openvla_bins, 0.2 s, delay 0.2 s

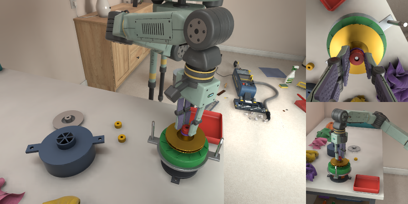R 92 61 482, -4 80 59, 59 50 -64, 25. Base. Camera 489, 4 -80 -59

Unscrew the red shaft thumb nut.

129 128 128 131 53 74 43 128 128 128
